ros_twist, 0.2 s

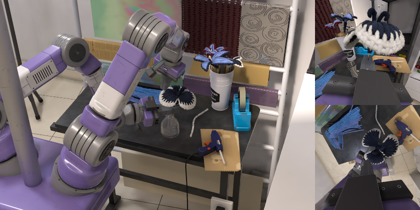R 459 -220 270, 21 24 -95, -19 -94 -29, 0. L 505 -239 144, 59 -80 -8, -78 -54 -31, 1. Camera -887 -757 1271, 74 31 -60, 37 -93 -3

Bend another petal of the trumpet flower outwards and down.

right_twist: {linear: {x: -0.059, y: -0.027, z: -0.082}, angular: {x: 0.00, y: 0.00, z: 0.00}}
right_gripper: {position: 0.000}
left_twist: {linear: {x: 0.000, y: 0.000, z: 0.000}, angular: {x: 0.00, y: 0.00, z: 0.00}}
left_gripper: {position: 0.000}
